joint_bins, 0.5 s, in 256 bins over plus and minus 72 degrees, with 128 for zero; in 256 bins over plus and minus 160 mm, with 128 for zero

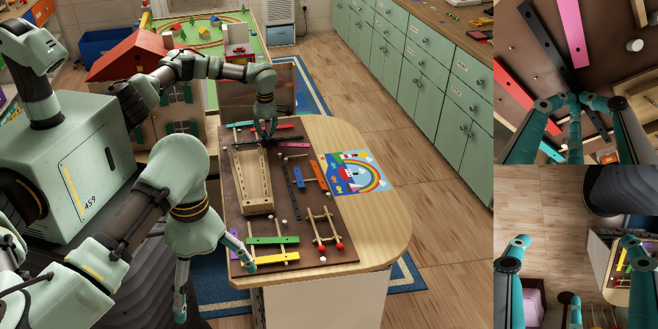R joints 103 36 -77 111 -121 132 120, 427 -148 298, 0 0 -100, 0 100 0, 142, tips 0 -82 147, 71 41 147, -71 41 147. L joints 118 103 -129 83 -122 93 -109, 248 688 33, -1 -1 -100, 45 -89 0, 3, tips 0 14 145, 7 -4 146, -5 -4 146. Torso joints 339. Base. Camera 701 -541 863, -33 74 -59, 93 35 -7

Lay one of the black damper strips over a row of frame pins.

128 128 128 128 128 128 128 255 128 128 128 128 128 128 128 128 128 123 129 140 133 121 139 126 4 128 122 125 122 132 123 135 132 123 128 128 128 128
